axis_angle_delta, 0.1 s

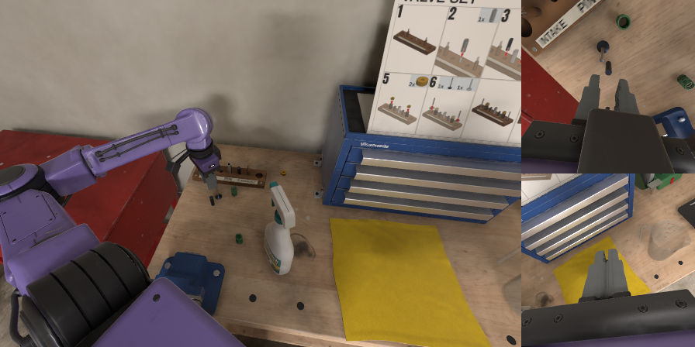R 461 -226 1273, 76 7 -64, 9 -100 -1, 4. L 410 439 990, 1 -1 -100, -31 -95 1, 24. Base. Head 35 48. Camera 114 46 1546, 55 38 -74, 57 -82 0

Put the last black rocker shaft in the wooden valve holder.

right position: 0.1 -0.1 0.0; gripper: 0.4
left position: -0.9 0.1 -4.0; rotation: 0.20 0.28 0.94 2.0
base: 0.0 0.0 0.0
head: -0.1 0.0
